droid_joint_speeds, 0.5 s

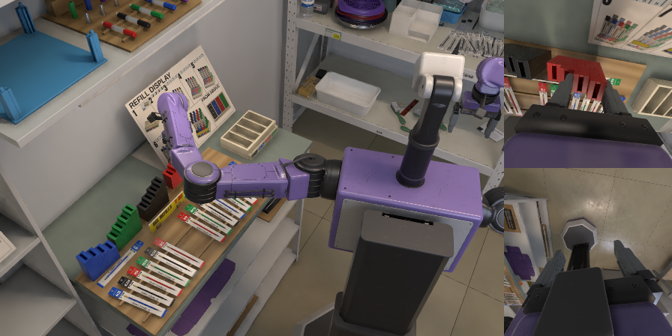R joints 150 50 58 119 -15 -109 93, 383 -183 297, 0 0 -100, 0 -100 0, 94. L joints 77 121 100 91 62 108 7, 227 699 135, -1 0 -100, 94 -33 -1, 53. Torso joints 761. Base. Camera -791 170 1265, 66 18 -73, 25 -97 -1

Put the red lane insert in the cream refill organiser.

[0.00, 0.00, 0.00, 0.00, 0.00, 0.00, 0.00, 0.00, 0.08, -0.17, 0.01, -0.02, -0.09, 0.07, 0.61, 0.57, 0.000, 0.000, 0.000, 0.000]
